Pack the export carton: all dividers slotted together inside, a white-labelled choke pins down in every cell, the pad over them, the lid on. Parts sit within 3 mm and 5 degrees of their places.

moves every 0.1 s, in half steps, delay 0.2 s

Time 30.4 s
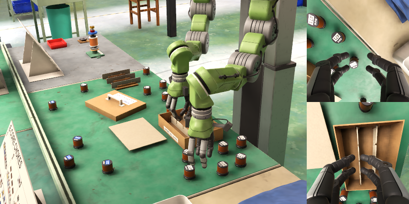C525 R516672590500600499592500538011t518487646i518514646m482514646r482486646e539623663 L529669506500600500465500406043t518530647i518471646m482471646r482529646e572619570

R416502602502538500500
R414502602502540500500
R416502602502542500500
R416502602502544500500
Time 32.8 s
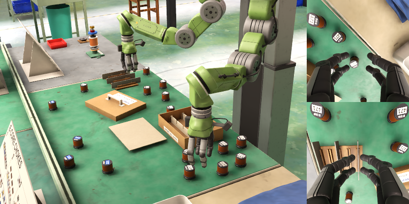C525 R458671713500600500545500411011t518487646i518514646m482514646r482486646e530624690 L529669507500600500465500406043t518530647i518471646m482471646r482529646e572619570

hold
R500520500
R500540500
R500552500
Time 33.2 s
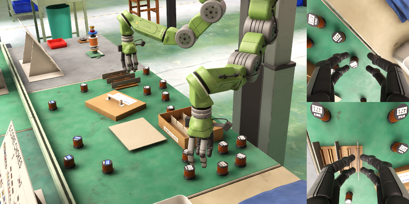C525 R458671713500600500545500411011t518487646i518514646m482514646r482486646e530624690 L529669506500600500465500406043t518530647i518471646m482471646r482529646e572619570

R500548500500500502500
R502538500
R502522500
R502510500
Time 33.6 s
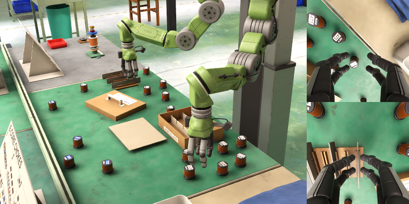C525 R458680712500600500545500411011t518487646i518514646m482514646r482486646e531627689 L529669506500600500465500406043t518530647i518471646m482471646r482529646e572619570

hold
hold
Rt500502500i500498500m500497500r500502500
Rt500504500i500495500m500495500r500505500
hold
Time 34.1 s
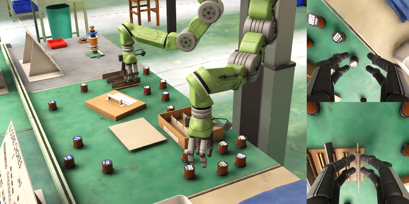C525 R458683712500600500545500411011t518487646i518514646m482514646r482486646e531628689 L529669506500600500465500406043t518530647i518471646m482471646r482529646e572619570

Rt500504500i500495500m500495500r500505500
Rt500504500i500495500m500495500r500505500
Rt500504500i500495500m500495500r500505500
Rt500502499i500496498m500496498r500504498
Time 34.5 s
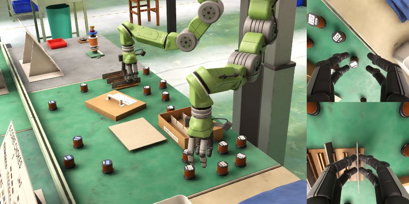C525 R458683712500600500545500411002t518491646i518509647m482509647r482491647e531628689 L529669506500600500465500406043t518530647i518471646m482471646r482529646e572619570

Rt500506496i500489494m500489494r500511494
Rt500511494i500482490m500482490r500518490
Rt500513494i500481490m500481490r500519490
R502498500t500512494i500482491
R502486500
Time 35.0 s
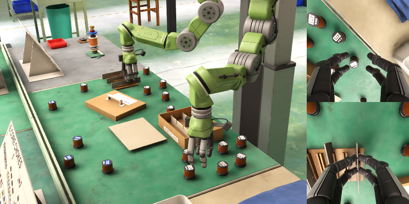C525 R458683712500600500545500411000t518493646i518506646m482507646r482493646e531628689 L529669506500600500465500406043t518530647i518471646m482471646r482529646e572619570

R502472500
R501450502
R501438494
R506440460
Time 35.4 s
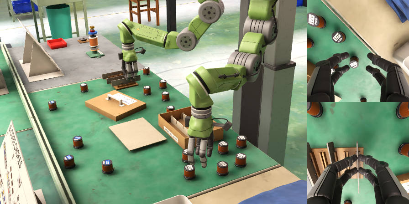C525 R458680712500600500545500411000t518493646i518507646m482507646r482493646e531627689 L529669506500600500465500406043t518530647i518471646m482471646r482529646e572619570

R510454420
R514472390
R515488378
R516498372
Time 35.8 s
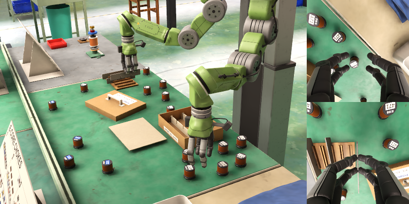C525 R459668702499600501545501411000t518493646i518507646m482507646r482493646e532624688 L529669507500600500465500406043t518530647i518471646m482471646r482529646e572619570

R515502372
R515502372
R515500372
R518500373
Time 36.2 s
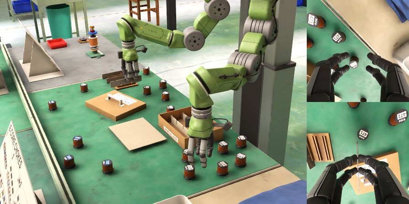C525 R462668675500600501545501411000t518493646i518507646m482507646r482493646e536625684 L529669506500600500465500406043t518530647i518471646m482471646r482529646e572619570

R526500376
R550500387
R574500397
R590500406
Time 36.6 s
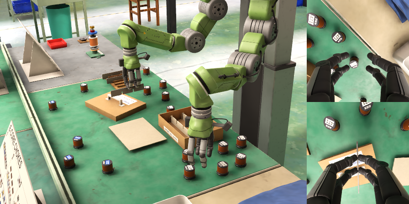C525 R466668650499600501545501411000t518493646i518507646m482507646r482493646e535626680 L529669506500600500465500406043t518530647i518471646m482471646r482529646e572619570

R595500411496502499500
R595500411
R595502411
R593500410
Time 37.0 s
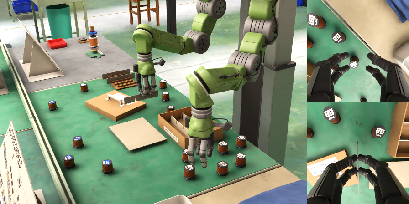C525 R485668630499600500544501410000t518493646i518507646m482507646r482493646e539628679 L529669506500600500465500406043t518530647i518471646m482471646r482529646e572619570

R591500410
R593500410
R595500411
R595500411
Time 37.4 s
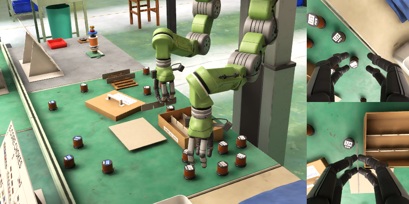C525 R504668611499600500544501410000t518493646i518507646m482507646r482493646e540629676 L529669506500600500465500406043t518530647i518471646m482471646r482529646e572619570

R595498411
R593500410
R588504415
R574510430
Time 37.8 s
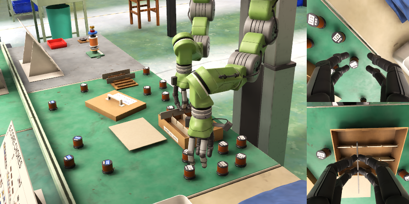C525 R523668593499600500544501410000t518493646i518507646m482507646r482493646e541629666 L529669506500600500465500406043t518530647i518471646m482471646r482529646e572619570

R554514450
R529512475
R510504492
hold
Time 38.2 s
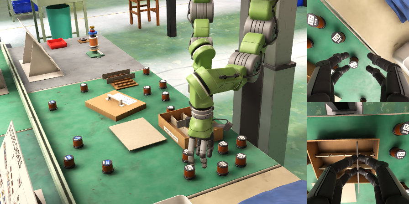C525 R537670580499600500544501410000t518493646i518507646m482507646r482493646e543628655 L529669506500600500465500406043t518530647i518471646m482471646r482529646e572619570

hold
R500500502500500500500
R501500502
R500506502
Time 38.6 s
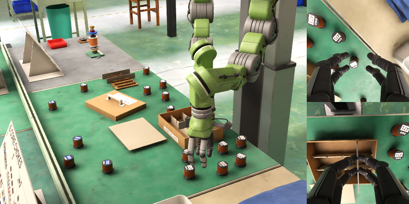C525 R537671579500600499544500410000t518493646i518507646m482507646r482493646e543628654 L529669506500600500465500406043t518530647i518471646m482471646r482529646e572619570

R500520502
R498532501
R500534502
R500534502
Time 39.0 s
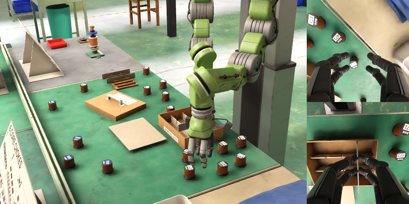C525 R537674579500600500544500410000t518493646i518507646m482507646r482493646e543628654 L529669506500600500465500406043t518530647i518471646m482471646r482529646e572619570

R501534502
R501532502
R501528502
R501520502
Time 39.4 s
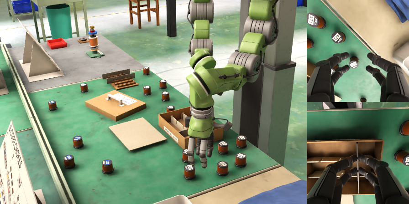C525 R537681579500600500544500410000t518493646i518507646m482507646r482493646e543630655 L529669506500600500465500406043t518530647i518471646m482471646r482529646e572619570

hold
hold
hold
Rt500506498i500491496m500490496r500510496
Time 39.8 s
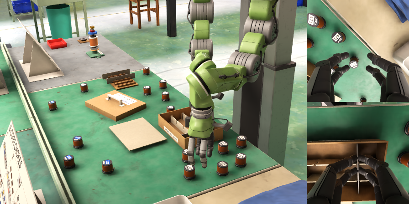C525 R537684579500600500544500410000t518493646i518507646m482507646r482493646e543631656 L529669506500600500465500406043t518530647i518471646m482471646r482529646e572619570

Rt500499500i500499500m500499500r500501500
Ri500501500m500501500r500499500
Rt500499500i500502500m500502500r500498500
Rt500498499m500502499r500498499
Rt500497500i500503500m500503500r500498500
Rt500497500i500503500m500503500r500497500
Ri500504500m500504500r500497500
Rt500498500m500503500r500497500
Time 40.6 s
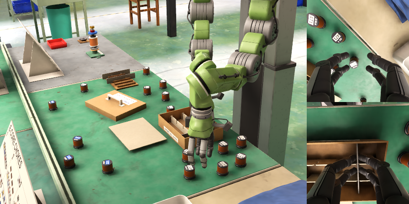C525 R537684579500600500544500410003t518490646i518509646m482510646r482490646e543631656 L529669506500600500465500406043t518530647i518471646m482471646r482529646e572619570

hold
R501486502
R500460502t500499500i500501500
R489438512t500499500r500499500
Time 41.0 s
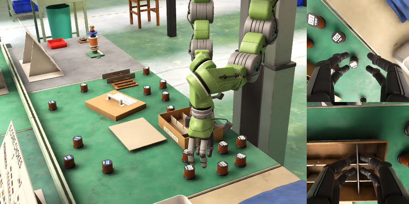C525 R537684579500600500544500410010t518487646i518513646m482513646r482487646e543631656 L529669506500600500465500406043t518530647i518471646m482471646r482529646e572619570

R471426532t500499500
R446438556t500500501
R422468579t500500501
R408494594
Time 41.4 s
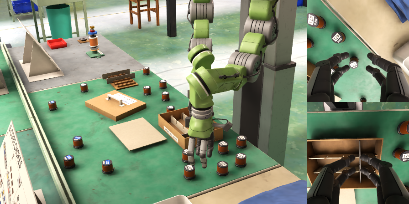C525 R534674581500600499544499410011t518486646i518514646m482514646r482486646e543630657 L529669506500600500465500406043t518530647i518471646m482471646r482529646e572619570

R405502597
R405502597
R403502597
R402502599
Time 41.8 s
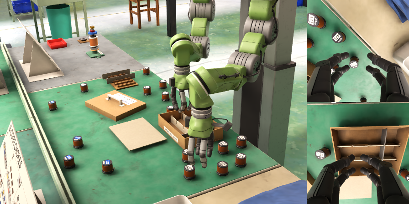C525 R517670598500600499544499410012t518486647i518514646m482514646r482486646e540631669 L529669506500600500465500406043t518530647i518471646m482471646r482529646e572619570

R404504599
R405502597
R402502599e493488513 Le500502500
R402502599
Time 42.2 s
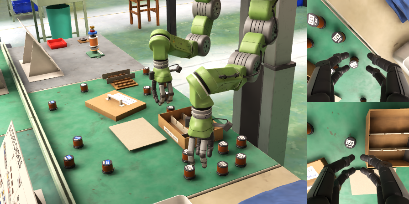C525 R497670618501600499544499410012t518486647i518514646m482514646r482486646e540631678 L529669506500600500465500406043t518530647i518471646m482471646r482529646e572619570

R405502597
R408502600
R417502607
R437502618
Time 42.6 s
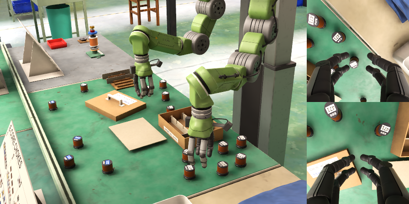C525 R477670637501600499544499410012t518486647i518514646m482514646r482486646e538629679 L529669506500600500465500406043t518530647i518471646m482471646r482529646e572619570

R456500629
R471500635
R477500637
R477500637
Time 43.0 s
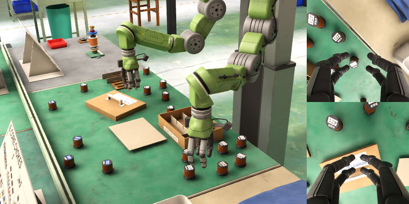C525 R463671660500600499544499410012t518486647i518514646m482514646r482486646e535628681 L529669506500600500465500406043t518530647i518471646m482471646r482529646e572619570

R478500635
R475500636
R475500636
R475500636
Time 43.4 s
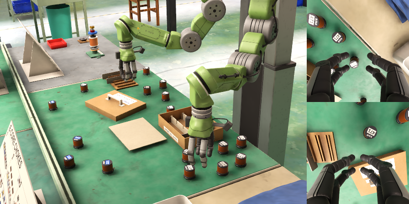C525 R458670687500600499544499410012t518486647i518514646m482514646r482486646e532627685 L529669506500600500465500406043t518530647i518471646m482471646r482529646e572619570

R478500635
R481500623
R485500597
R490500563
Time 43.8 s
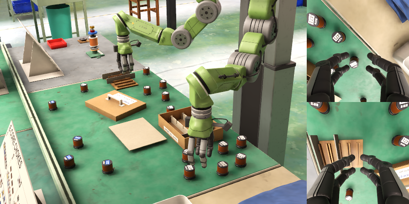C525 R452671714500600499544499410012t518486647i518514646m482514646r482486646e524624692 L529669506500600500465500406043t518530647i518471646m482471646r482529646e572619570

R496498530
R502498507502498500500
hold
hold
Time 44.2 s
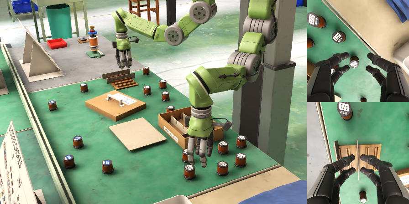C525 R450671729500600499544499410012t518486647i518514646m482514646r482486646e519622697 L529669507500600500465500406043t518530647i518471646m482471646r482529646e572619570

R502520500e500516498 Le497508497
R502542500
R502554500
R500544502
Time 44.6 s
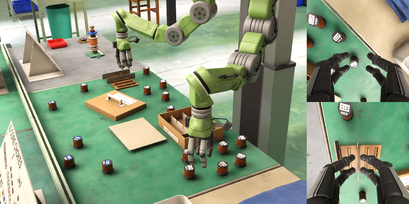C525 R450672728500600500545500411012t518486647i518514646m482514646r482486646e519623697 L529669506500600500465500406043t518530647i518471646m482471646r482529646e572619570

R502536500
R502524499
R502510499
hold
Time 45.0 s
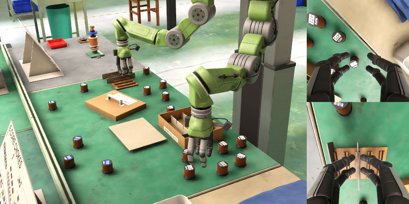C525 R450682729500600500545500411012t518486647i518514646m482514646r482486646e520627697 L529669507500600500465500406043t518530647i518471646m482471646r482529646e572620570

R502498500
hold
Rt500503500i500498500m500498500r500502500
Rt500505500i500496500m500496500r500504500
Rt500505500
Rt500505500i500496500m500496500r500504500
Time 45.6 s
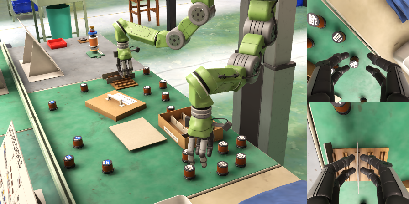C525 R450683728500600500545500411011t518487647i518514646m482513646r482486646e520627696 L529669507500600500465500406043t518530647i518471646m482471646r482529646e572620569

Rt500505500i500496500m500496500r500504500
Rt500505500i500496500m500496500r500504500
Rt500500499i500500501m500498500r500504500
Rt500503498i500498499m500498499r500501499
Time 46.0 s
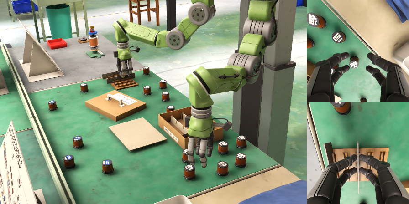C525 R450683728500600500545500411001t518492647i518510647m482509646r482491646e520627696 L529669507500600500465500406043t518530647i518471646m482471646r482529646e572620569

R502500500t500508496i500490495m500491495r500508496
Rt500513494i500483491m500484492r500515492
R502496500t500515493i500480490m500480490r500519491
R502486500r500518491
R502472500
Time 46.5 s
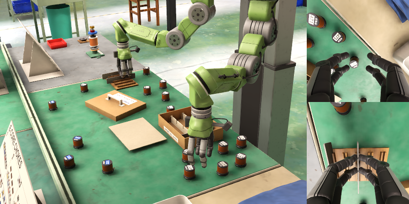C525 R450683728500600500545500411000t518494646i518508646m482508646r482493646e520627696 L529669507500600500465500406043t518530647i518471646m482471646r482529646e572620569

R502452500
R504436493
R510438459
R517452420
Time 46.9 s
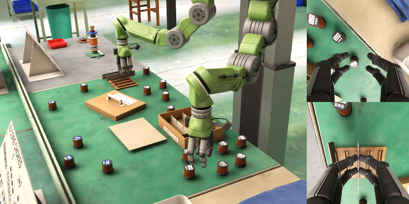C525 R450678728500600500545500411000t518495646i518508646m482507646r482494646e520626697 L529669507500600500465500406043t518530647i518471646m482471646r482529646e572620569

R523474388
R524490374
R526498366
R526500368
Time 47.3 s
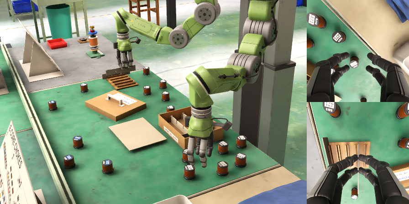C525 R453668715499600500545501411000t518495646i518508646m482507646r482494646e524625692 L529669507500600500465500406043t518530647i518471646m482471646r482529646e572620570

R526502368
R525502370
R528502369
R528500369
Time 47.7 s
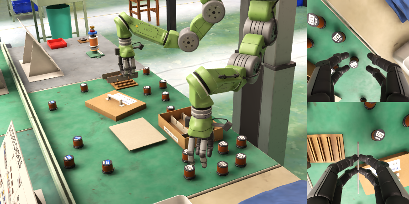C525 R457668687499600501545501411000t518495646i518508646m482507646r482494646e532627685 L529669506500600500465500406043t518530647i518471646m482471646r482529646e572620569

R528500369
R532500370
R553500383498502500500
R578500396
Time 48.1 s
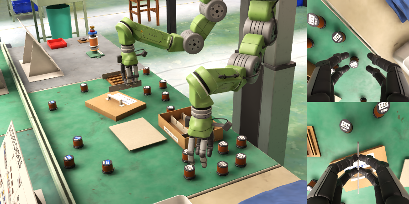C525 R463668660500600501545501411000t518495646i518508646m482507646r482494646e534628681 L529669506500600500465500406043t518530647i518471646m482471646r482529646e572620570

R596500407e534502503
R601500412e530500504
R603500413e524494504 Le498500500
R603502413e515498498
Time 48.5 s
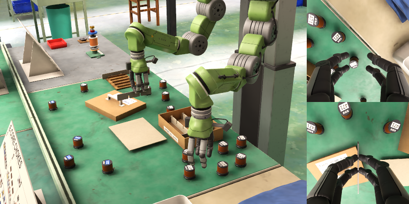C525 R477668638499600501544501410000t518495646i518508646m482507646r482494646e538629679 L529669506500600500465500406043t518530647i518471646m482471646r482529646e572620570

R601502412e507502489
R601502412e501506482
R603500413e499502473
R601498414e499496465
